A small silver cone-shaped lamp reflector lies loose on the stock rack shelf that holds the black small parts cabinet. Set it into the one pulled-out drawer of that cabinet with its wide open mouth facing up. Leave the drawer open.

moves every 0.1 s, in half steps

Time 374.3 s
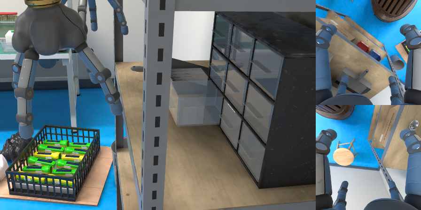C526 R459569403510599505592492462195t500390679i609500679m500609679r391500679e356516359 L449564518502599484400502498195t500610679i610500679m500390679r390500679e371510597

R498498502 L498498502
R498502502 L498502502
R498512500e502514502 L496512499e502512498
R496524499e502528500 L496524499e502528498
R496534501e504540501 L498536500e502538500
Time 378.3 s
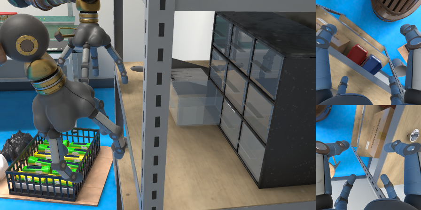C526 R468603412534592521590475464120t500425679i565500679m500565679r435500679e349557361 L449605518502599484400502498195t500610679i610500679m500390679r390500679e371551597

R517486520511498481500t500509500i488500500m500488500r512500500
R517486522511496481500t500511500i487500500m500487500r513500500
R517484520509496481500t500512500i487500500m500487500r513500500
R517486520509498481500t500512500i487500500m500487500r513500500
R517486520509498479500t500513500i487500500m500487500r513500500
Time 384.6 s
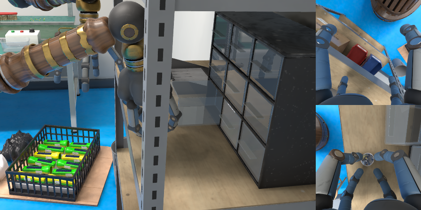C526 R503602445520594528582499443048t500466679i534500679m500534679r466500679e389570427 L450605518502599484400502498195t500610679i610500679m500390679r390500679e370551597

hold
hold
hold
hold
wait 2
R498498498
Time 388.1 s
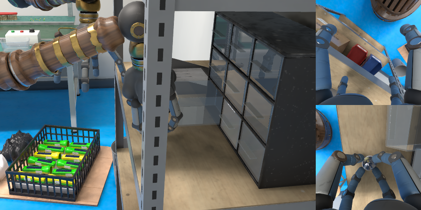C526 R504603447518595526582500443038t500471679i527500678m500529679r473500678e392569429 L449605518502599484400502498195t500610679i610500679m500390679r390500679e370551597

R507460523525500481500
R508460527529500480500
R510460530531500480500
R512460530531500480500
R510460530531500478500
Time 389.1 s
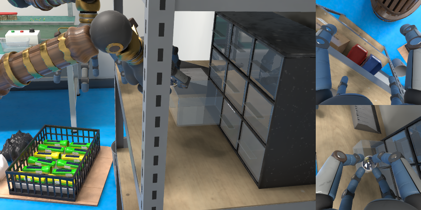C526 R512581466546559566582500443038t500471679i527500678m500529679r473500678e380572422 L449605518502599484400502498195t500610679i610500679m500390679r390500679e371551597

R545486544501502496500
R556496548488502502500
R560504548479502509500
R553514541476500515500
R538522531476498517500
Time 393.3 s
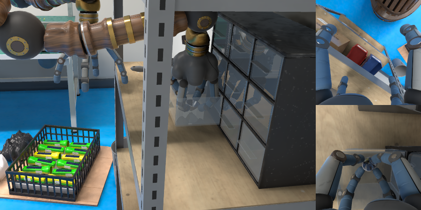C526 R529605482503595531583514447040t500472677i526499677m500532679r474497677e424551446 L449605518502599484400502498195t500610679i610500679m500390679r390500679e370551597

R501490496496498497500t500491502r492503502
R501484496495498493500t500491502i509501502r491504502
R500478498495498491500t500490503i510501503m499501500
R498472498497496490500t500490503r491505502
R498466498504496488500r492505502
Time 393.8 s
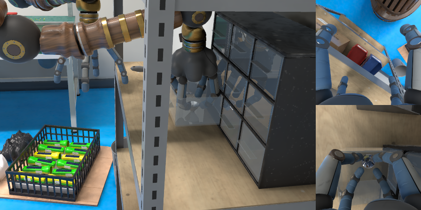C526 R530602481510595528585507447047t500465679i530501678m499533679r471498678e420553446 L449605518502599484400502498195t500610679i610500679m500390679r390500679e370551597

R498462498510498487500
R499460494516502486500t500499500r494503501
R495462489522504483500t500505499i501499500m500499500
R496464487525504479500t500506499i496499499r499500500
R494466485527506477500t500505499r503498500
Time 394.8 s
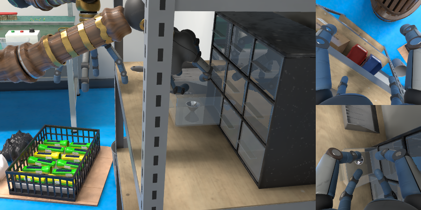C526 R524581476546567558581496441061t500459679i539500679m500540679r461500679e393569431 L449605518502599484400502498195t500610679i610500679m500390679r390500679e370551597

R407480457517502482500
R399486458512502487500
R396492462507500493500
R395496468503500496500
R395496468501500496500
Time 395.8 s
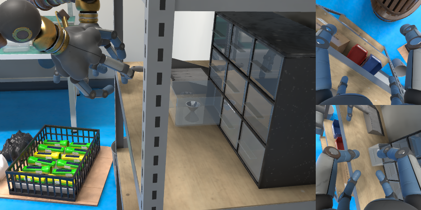C526 R474575459556556561578490438069t500456679i545500679m500544679r455500679e338569396 L449605518502599484400502498195t500610679i610500679m500390679r390500679e371551597

hold
hold
hold
hold
hold
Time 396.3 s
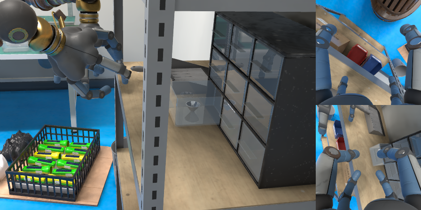C526 R473575459555556562578490439069t500456679i545500679m500544679r455500679e337568395 L449605518502599484400502498195t500610679i610500679m500390679r390500679e371551597

hold
hold
hold
hold
hold
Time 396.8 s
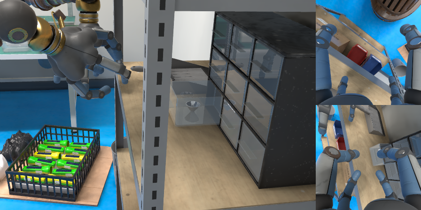C526 R473575459555556562578490439069t500456679i545500679m500544679r455500679e337568395 L449605518502599484400502498195t500610679i610500679m500390679r390500679e371551597

hold
hold
hold
hold
hold
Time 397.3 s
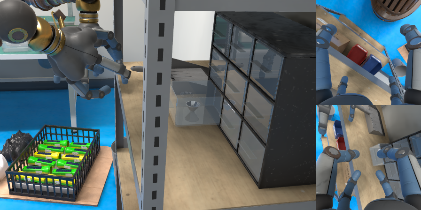C526 R473575459555556562578490439069t500456679i545500679m500544679r455500679e337568395 L449605518502599484400502498195t500610679i610500679m500390679r390500679e371551597

done
